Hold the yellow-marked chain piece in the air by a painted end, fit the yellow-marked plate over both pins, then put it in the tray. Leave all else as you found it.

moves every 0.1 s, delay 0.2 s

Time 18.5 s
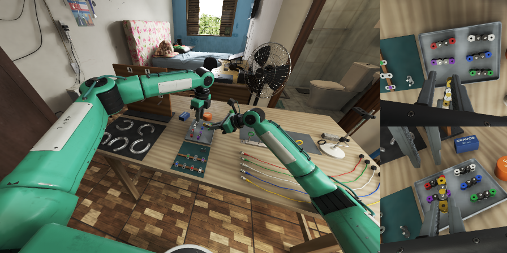C539 R529605379432560543554499584014e619609288 L515597386497600502557500582024e434543340

hold
Re504494501
Re514480503
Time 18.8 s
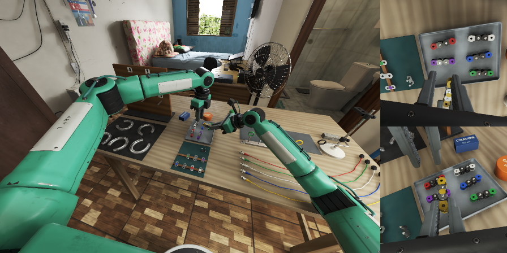C539 R529605379433560543554499584014e619609288 L515597386497600502557500582024e434543340

R499497499e521468504
Re521464504
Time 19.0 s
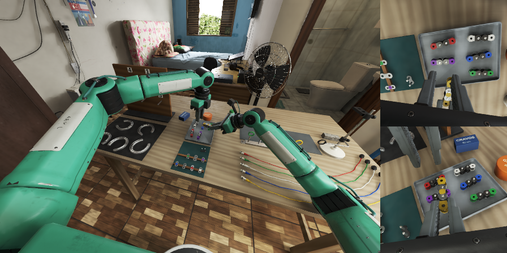C539 R529606379432560543554500584014e622605288 L515597386497600502557500582024e434543340

Re518465503
Re515463504
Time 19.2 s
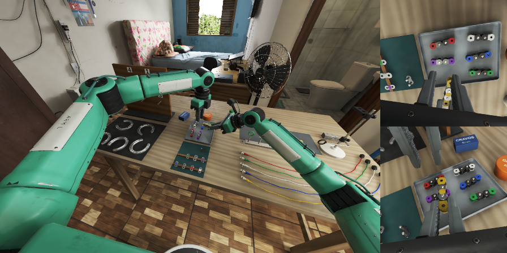C539 R529605379433560543554499584014e627597289 L515597386497600502557500582024e434542340

Re513463504
Re510464504
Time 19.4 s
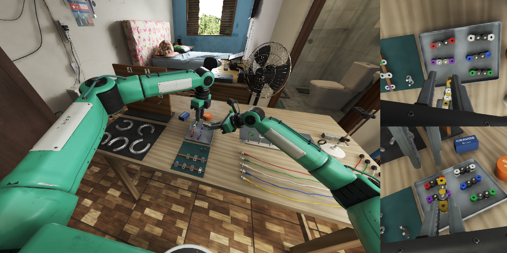C539 R529605379433560543554499584014e631589290 L515597386497600502557500582024e434542340

Re507465504
Re505464504
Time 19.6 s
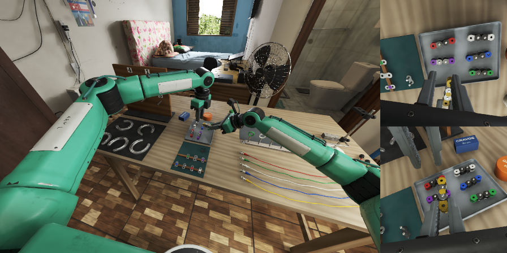C539 R529606379433560543554499584014e633581291 L515597386497600502557500582024e434543340

Re502465505
Re501466504
